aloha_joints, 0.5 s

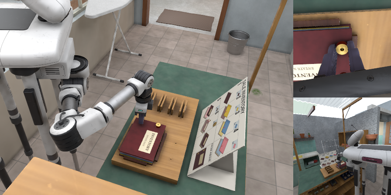R joints 92 98 -73 136 -73 95 -120, 534 -118 85, 0 0 -100, 22 97 0, 21. Torso joints 583. Camera 439 -935 916, 10 75 -65, 99 -9 6
[1.599, 1.711, -1.282, 2.379, -1.266, 1.662, -2.099, 0.19, 0.583]

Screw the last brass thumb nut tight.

[1.644, 1.889, -1.345, 2.379, -1.192, 1.492, -0.938, 0.15, 0.583]
